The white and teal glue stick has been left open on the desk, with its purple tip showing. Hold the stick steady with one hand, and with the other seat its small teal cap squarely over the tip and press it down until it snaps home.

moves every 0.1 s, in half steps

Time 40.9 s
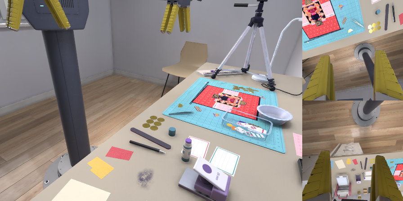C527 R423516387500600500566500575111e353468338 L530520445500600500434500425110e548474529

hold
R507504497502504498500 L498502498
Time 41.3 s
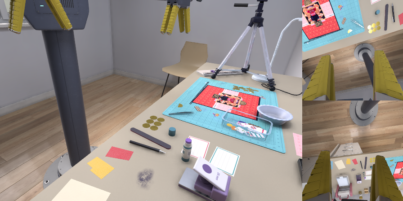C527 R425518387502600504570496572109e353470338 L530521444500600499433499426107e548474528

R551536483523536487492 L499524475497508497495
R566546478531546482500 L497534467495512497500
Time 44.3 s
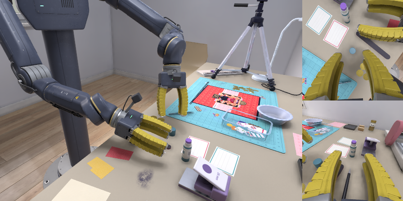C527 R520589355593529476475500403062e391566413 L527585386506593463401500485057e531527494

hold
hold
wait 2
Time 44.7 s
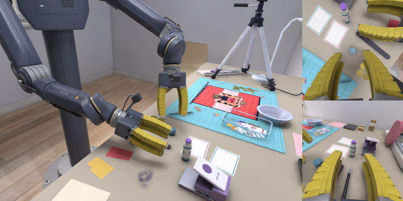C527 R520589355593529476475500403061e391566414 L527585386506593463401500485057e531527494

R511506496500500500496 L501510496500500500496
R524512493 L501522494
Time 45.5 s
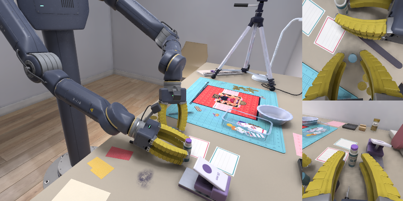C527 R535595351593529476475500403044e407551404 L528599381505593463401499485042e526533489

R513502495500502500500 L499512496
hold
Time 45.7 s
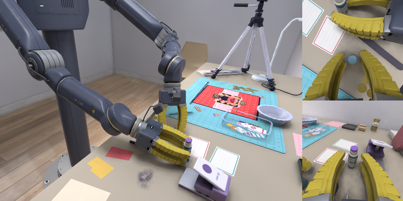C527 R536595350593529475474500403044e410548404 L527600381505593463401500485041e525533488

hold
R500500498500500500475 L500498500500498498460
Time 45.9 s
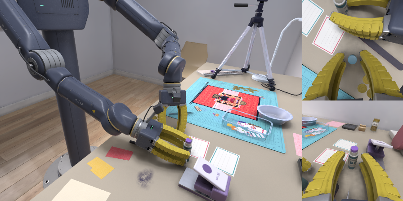C527 R536595350592529475474500403044e411548405 L527600381505593463401500485041e525533488

L500498500500498500460
L500500500500500500460
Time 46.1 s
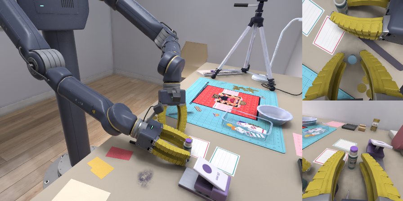C527 R536595350593529475474500403044e411548404 L527599381506593463401500484041e525533488

hold
L500500500500500500460
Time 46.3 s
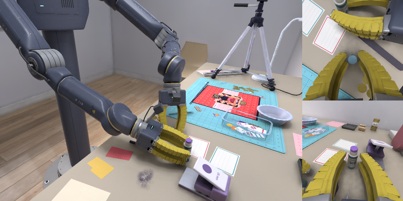C527 R536595350593529475474500403032e411548404 L528600381506593463401500484023e525533488

hold
hold
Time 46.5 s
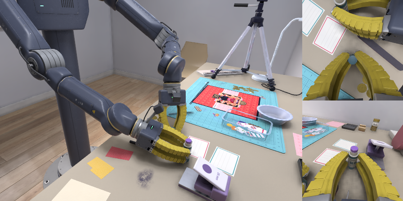C527 R536595350593529475474500403023e411548404 L527599381506593463401500484012e525533488

hold
hold
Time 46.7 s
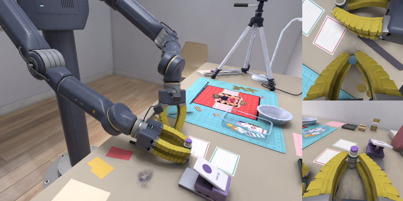C527 R536595350593529475474500403023e411548404 L527599381506593463401500484011e525533488

hold
L503486497
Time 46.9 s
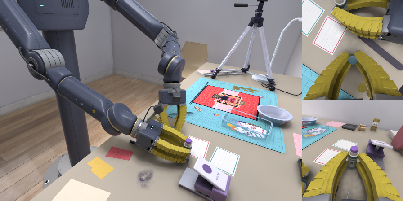C527 R536595350593529475474500403023e411548404 L527599381506593463401500484011e525533488

L505466489
L505438479500502500500
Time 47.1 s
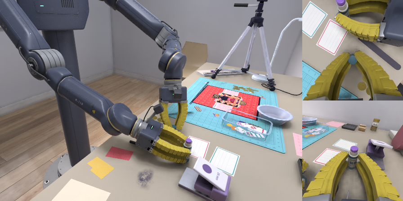C527 R536595350593529475474500403023e411548404 L528595380506593463401500484011e526532488

L505422470500504500500
L509424461502512500500
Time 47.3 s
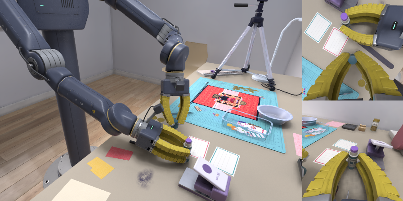C527 R536595350593529475474500403023e411548404 L529586376505593463401500486011e527528485

L511440451506522501500
L513456443508530502500
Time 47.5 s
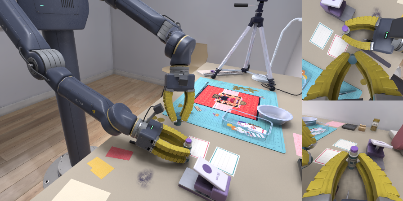C527 R536595350592529475474500403023e411548404 L530580371501594465400500496011e528524480

L514466440508532500500
L515476436506528499500
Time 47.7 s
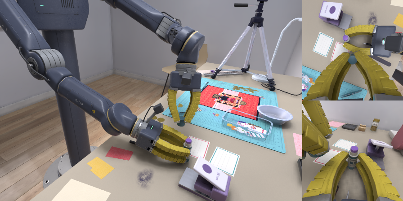C527 R536595350592529475474500403023e411548404 L532577365497595468400499507011e526520472

L516484432504522499500
L515496434502512498500
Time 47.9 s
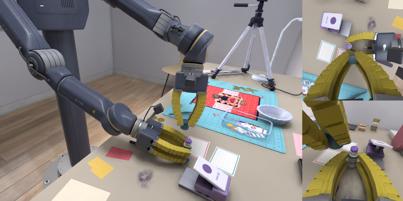C527 R536595350593529475474500403023e411548405 L533576357494595469401498515011e522517463

L516504440500504498500
L511508459
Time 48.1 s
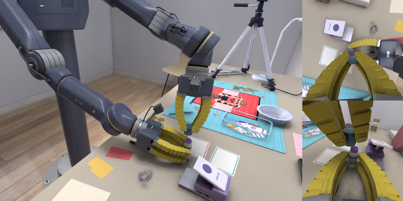C527 R536595350593529475474500403023e411548405 L535576352493595470401498516011e517514454

L505506479
L503504495
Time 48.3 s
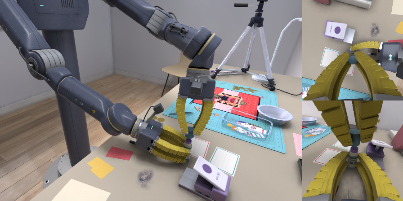C527 R536595350593529475474500403023e411548404 L535577350494595470401499515011e515513451

L500502498
hold
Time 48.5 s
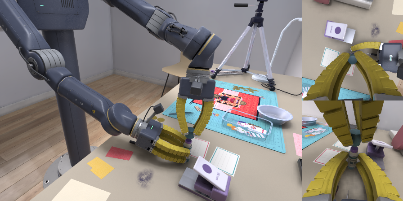C527 R536595350593529475474500403023e411548404 L535577350495595469401499515011e515513451

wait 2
L500502498
L498506498498500498500
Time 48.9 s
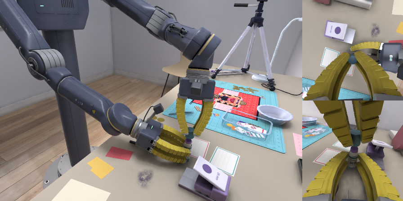C527 R536595350593529475474500403023e411548404 L535577350495595469401499515011e514513451

L497510497
L498512500
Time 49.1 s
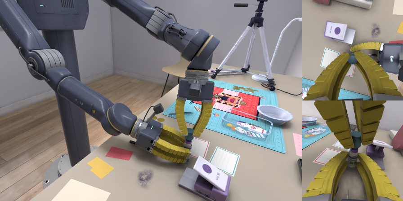C527 R536595350593529475474500403023e411548404 L535578350496595469401501515011e514514451

L500512498
L500512500
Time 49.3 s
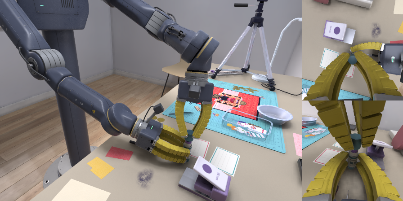C527 R536595350593529475474500403023e411548404 L535580350496595469401501515011e514515451

L500512500
L500512500
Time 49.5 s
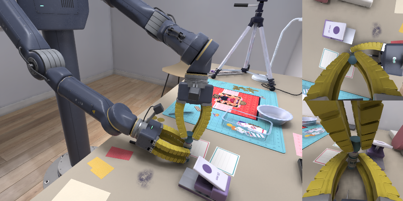C527 R536595350593529475474500403023e411548404 L535581350496595469401501515011e513515450

L500512500
L500512500
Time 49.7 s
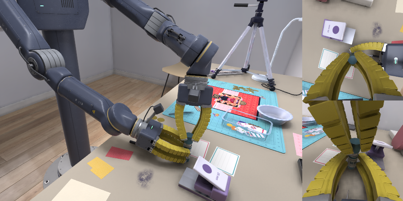C527 R536595350593529475474500403023e411548404 L535582350496595469401500515011e513515450

L500512500
L500512500
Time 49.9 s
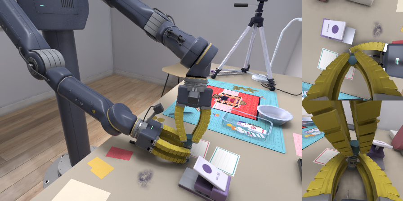C527 R536595350593529475474500403023e411548404 L535583350496595469401500515011e512516450

L500512500
L500510500
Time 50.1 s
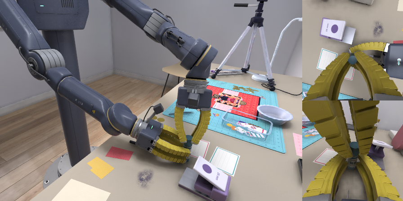C527 R536595350593529475474500403023e411548404 L535584350496595469401500515011e512516450

L500512500
L500516502
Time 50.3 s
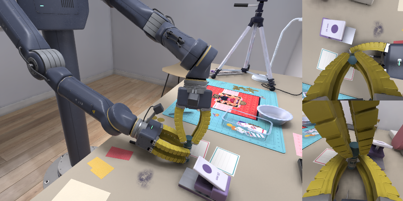C527 R536595350592529475474500403023e411548404 L535584350496595469401501515011e512516449

L500518502
hold
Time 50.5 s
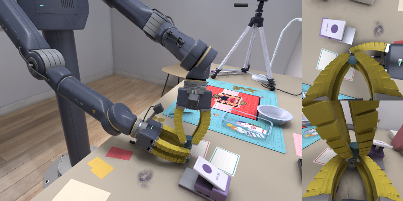C527 R536595350592529475474500403023e411548404 L535585350496595468401501515011e512517450

hold
L500508502
